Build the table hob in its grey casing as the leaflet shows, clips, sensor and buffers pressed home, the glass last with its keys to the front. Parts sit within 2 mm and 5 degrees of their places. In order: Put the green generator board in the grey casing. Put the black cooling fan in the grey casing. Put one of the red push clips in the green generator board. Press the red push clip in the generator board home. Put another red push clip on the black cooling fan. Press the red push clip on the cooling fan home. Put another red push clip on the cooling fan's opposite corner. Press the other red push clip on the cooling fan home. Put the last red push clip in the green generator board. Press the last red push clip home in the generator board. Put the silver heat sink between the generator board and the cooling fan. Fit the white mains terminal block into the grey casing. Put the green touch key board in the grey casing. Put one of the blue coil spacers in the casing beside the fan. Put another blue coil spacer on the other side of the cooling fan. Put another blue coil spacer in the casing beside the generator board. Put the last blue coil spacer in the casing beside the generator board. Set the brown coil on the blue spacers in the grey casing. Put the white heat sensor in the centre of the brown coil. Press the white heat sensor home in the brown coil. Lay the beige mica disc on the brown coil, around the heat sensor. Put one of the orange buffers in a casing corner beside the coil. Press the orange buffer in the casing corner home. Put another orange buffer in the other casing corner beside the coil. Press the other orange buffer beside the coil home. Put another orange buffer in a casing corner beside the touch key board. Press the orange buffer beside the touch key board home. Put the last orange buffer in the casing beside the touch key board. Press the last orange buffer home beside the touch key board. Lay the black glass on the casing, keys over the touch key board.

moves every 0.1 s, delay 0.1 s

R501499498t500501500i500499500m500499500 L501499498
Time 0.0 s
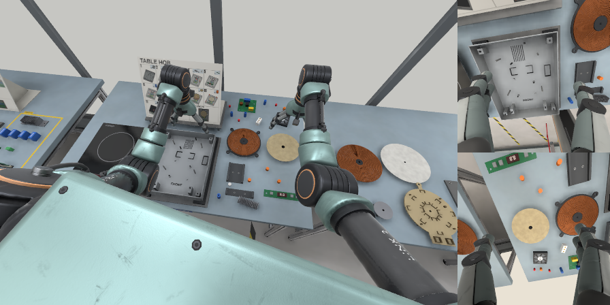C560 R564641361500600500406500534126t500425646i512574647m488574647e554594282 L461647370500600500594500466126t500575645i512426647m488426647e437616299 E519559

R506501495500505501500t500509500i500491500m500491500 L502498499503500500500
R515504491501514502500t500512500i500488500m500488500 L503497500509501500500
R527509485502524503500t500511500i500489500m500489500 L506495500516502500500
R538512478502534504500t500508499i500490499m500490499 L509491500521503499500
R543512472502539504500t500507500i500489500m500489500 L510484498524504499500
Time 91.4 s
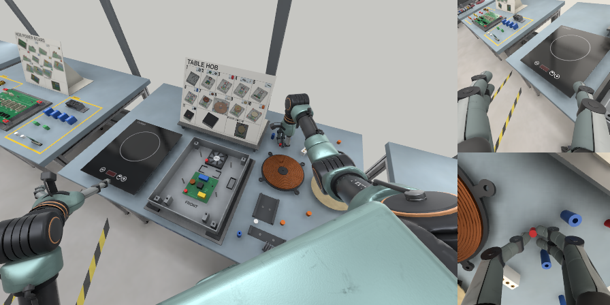C553 R568664391500600500489500599007t500487646i512511648m488510647e575606312 L391617308458559569591524534126t500575645i512426647m488426647e426629204 E478552

Rm500495500
Rt500504498i500495498m500499499
R500497499t500506498i500494498m500499499
R500488499
R499477498500501500500i500494498
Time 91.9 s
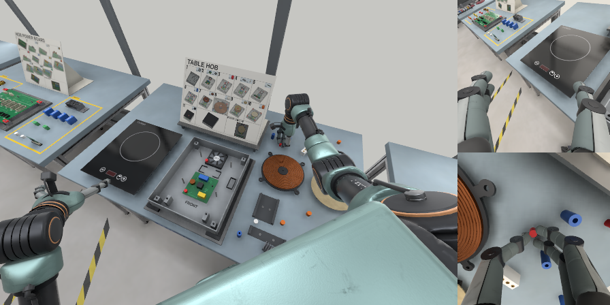C553 R568664391500600500489500599004t500488645i512511647m488506646e575606312 L391617308458559569591524534126t500575645i512426647m488426647e426629204 E478552

R495468492500506500500i500493498
R489466485500514500500
R481476476500523500500
R474488470500530500500
R471494466499534501500
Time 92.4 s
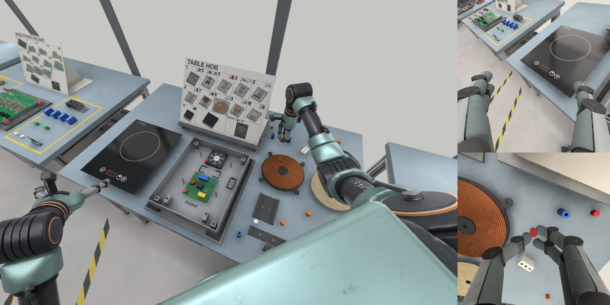C553 R561650384500600501514499599003t500488645i512511648m488506646e578610306 L391617308458559569591524534126t500575645i512426647m488426647e426629204 E478552

R471496467500535501500
R471496469501535501500
R470496472502534502500
R468496476504535504500
R468496481505535505500
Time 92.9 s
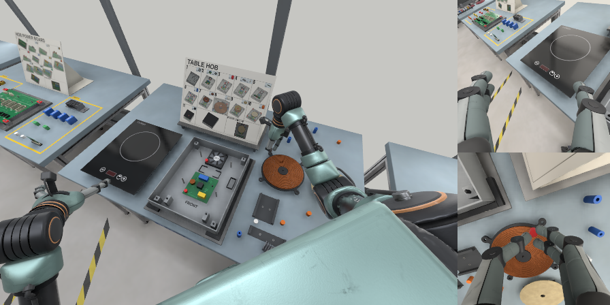C553 R545648368499600504571498571003t500488646i512511648m488506646e574618296 L391617308458559569591524534126t500575645i512426647m488426647e426629204 E478552

R466496486504535506500
R464496491503534506500
R463496496502534506500
R462495500501534506500
R460495505499535505500
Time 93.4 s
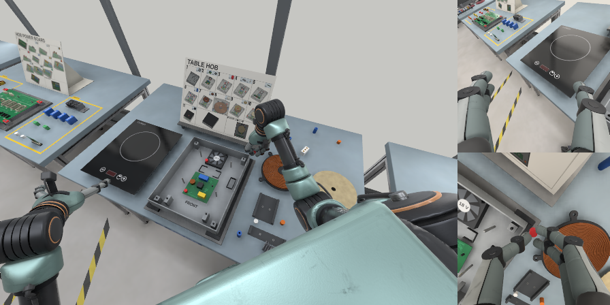C553 R526646363494599513599504513003t500488646i512511648m488506646e556624291 L391617308458559569591524534126t500575645i512426647m488426647e427629204 E478552

R459496508498534503500
R457496510495534502500
R459498510493533501500
R466506509492529499500
R474515507491522498500
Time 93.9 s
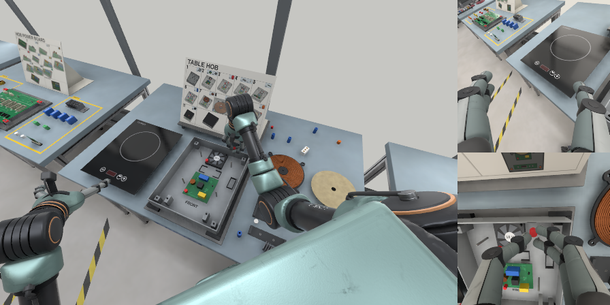C553 R504645368497600507587506452003t500488646i512511648m488506646e532617297 L391617308458559569591524534126t500575645i512426647m488426647e427629204 E478552

R485519504494513498500
R496518500
R501511499
hold
hold
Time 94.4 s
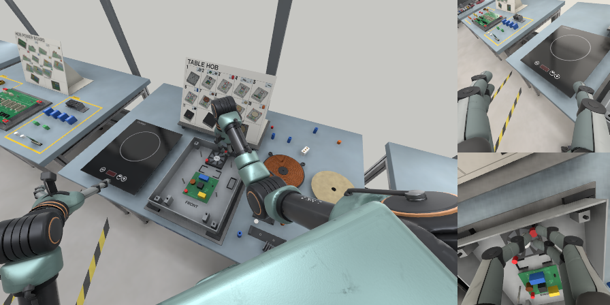C553 R498654370500600500578500438003t500488646i512511648m488506646e529614299 L391617308458559569591524534126t500575645i512426647m488426647e427629204 E478552

hold
hold
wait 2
R502500499
hold
hold
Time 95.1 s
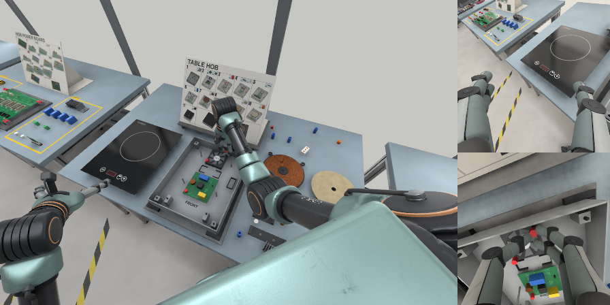C553 R499654370500600500579500438003t500488646i512511648m488506646e530614299 L391617308458559569591524534126t500575645i512426647m488426647e427629204 E478552

hold
R501500500
R501502500
R501504500
R501506500
R501507500
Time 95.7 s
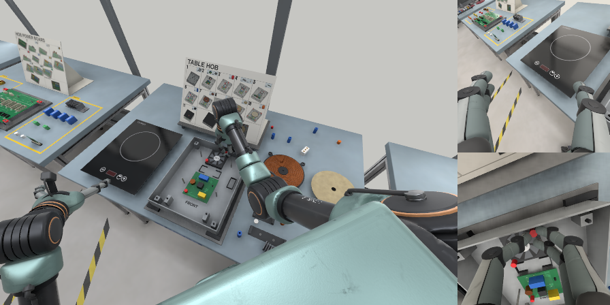C553 R499656370500600500579500438003t500488646i512511648m488506646e530614299 L391617308458559569591524534126t500575645i512426647m488426647e427629204 E478552

R501506499
hold
R500500499
hold
hold
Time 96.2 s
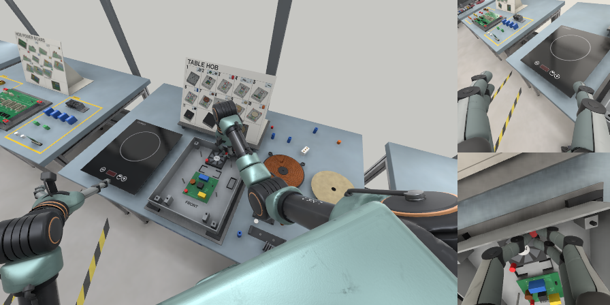C553 R499658370500600500579500438003t500488646i512511648m488506646e530615299 L391617308458559569591524534126t500575645i512426647m488426647e427629204 E478552

Rt500503499i500495498
Rt500501500i500498499
Rt500499500i500501500m500501500
R501500499t500498500i500502500m500503500
Rt500497500i500503500m500504500
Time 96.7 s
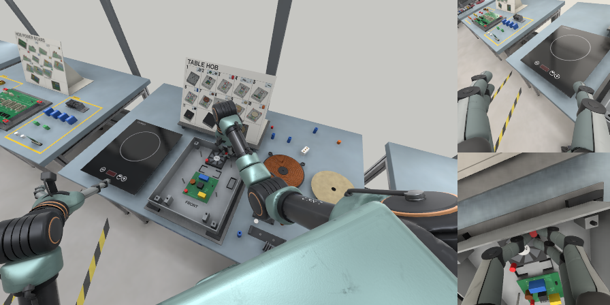C553 R499658370500600500579500438006t500487646i512512648m488506646e530615299 L391617308458559569591524534126t500575645i512426647m488426647e427629204 E478552

Rt500496500i500504500m500505500
Rt500496500i500504500m500507501
Rt500499500i500502499
hold
Rm500503500
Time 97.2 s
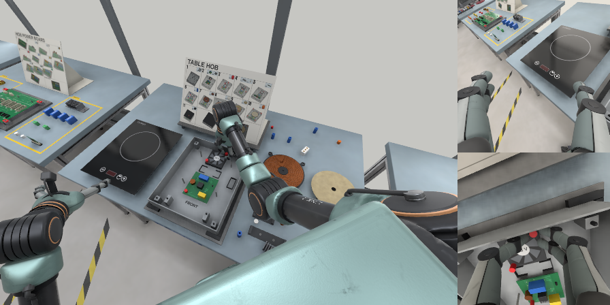C553 R499658370500600500579500438014t500483646i512516647m488514647e530615298 L391617308458559569591524534126t500575645i512426647m488426647e427629204 E478552

R501498499
R501495499m500501500
R501492499
R500490500
R501490499
R505493498
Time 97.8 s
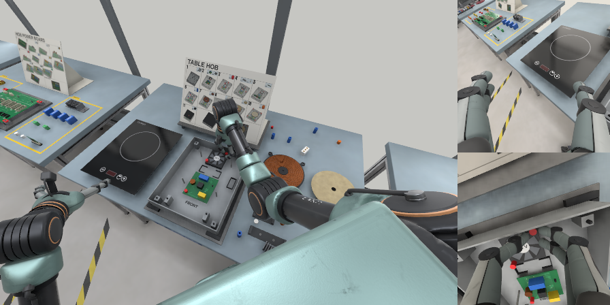C553 R499655370500600500579500438015t500484646i512516647m488515647e530614299 L391617308458559569591524534126t500575645i512426647m488426647e427629204 E478552

R509497496
R511498496
R510498496
R507499497
hold
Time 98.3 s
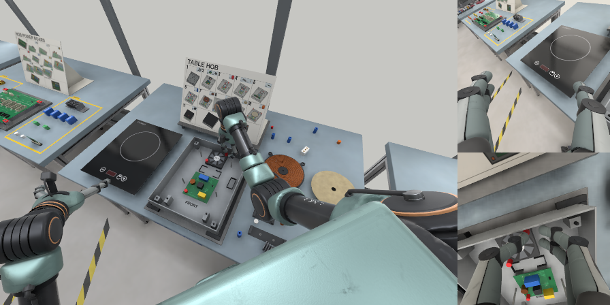C553 R503654369500600500579500438015t500484646i512516647m488515647e533616298 L391617308458559569591524534126t500575645i512426647m488426647e427629204 E478552

hold
hold
R500501500
R500504499
R500506499
R501506499
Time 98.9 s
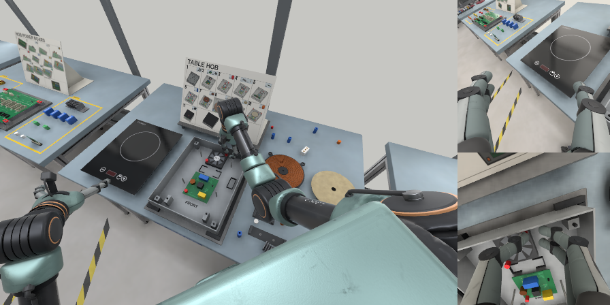C553 R503655369500600500579500438015t500484646i512516647m488515647e533616297 L391617308458559569591524534126t500575645i512426647m488426647e427629204 E478552

R501507499t500499500
R501509499
R502511499
R502513498t500496502
R503512498
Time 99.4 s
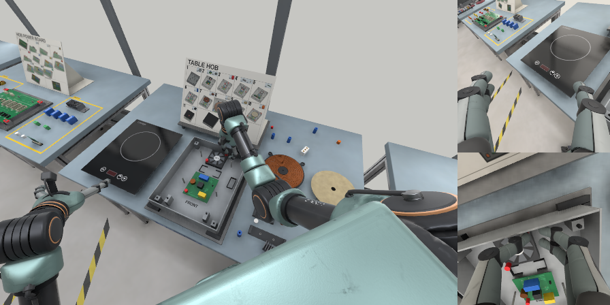C552 R502656370499600502579502438012t500487644i512516647m488515647e533617298 L391617309458559569591524534126t500575645i512426647m488426647e427629205 E478552

R504511497t500494503
R504506497
R504501497t500493504
R503495498t500493504
R502491499
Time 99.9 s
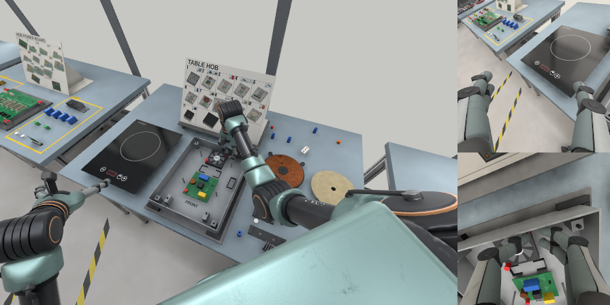C553 R503656369500600501579501438015t500484645i512516647m488515647e533617298 L391617309458559569591524534126t500575645i512426647m488426647e427629204 E478552

R500492499t500497501
Rt500502499
Rt500504498
hold
R501498499t500499499i500503500m500503500
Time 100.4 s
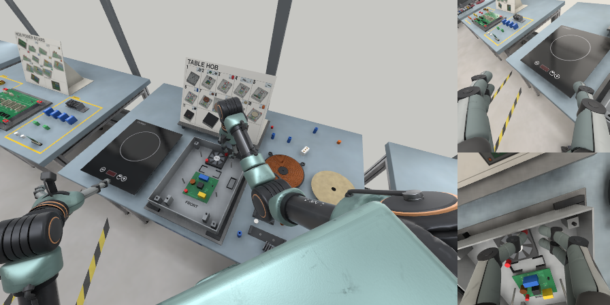C553 R503653369500600500579500438017t500482646i512516647m488515647e533616298 L391617308458559569591524534126t500575645i512426647m488426647e427629204 E478552

R501489500501500501500
R504479500502500501500
R517477500506500503500
R532482500509500504500
R545490502508500503500
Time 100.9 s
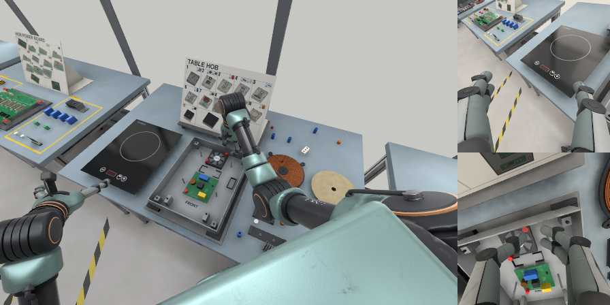C553 R508646369497600507579506438021t500480646i512519647m488518647e540619296 L391617308458559569591524534126t500575645i512426647m488426647e427629204 E478552

R551496503
R552499504
R551500505498500500500
R551500505496500499500
R550499504494500498500
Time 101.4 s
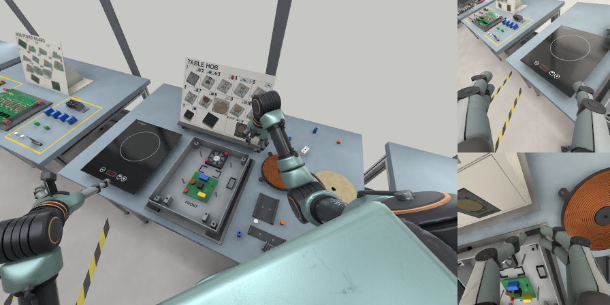C553 R534644372496599510578510439021t500480646i512519647m488518647e567618299 L391617308458559569591524534126t500575645i512426647m488426647e426629204 E478552

R545499503494500498500
R539499503495500498500
R530499502496500498500
R522499501497500498500
R512499500
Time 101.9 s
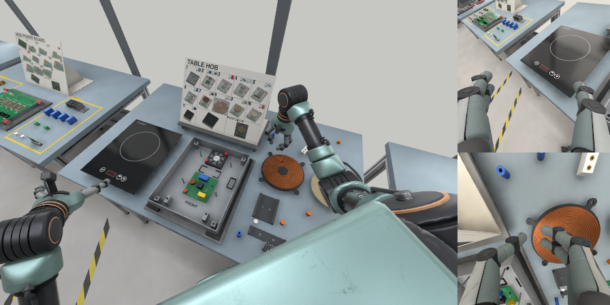C553 R555645373499600500579501438021t500480646i512519647m488518647e582612302 L391617308458559569591524534126t500575645i512426647m488426647e426629204 E478552

hold
R500499499
hold
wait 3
R499499498
hold
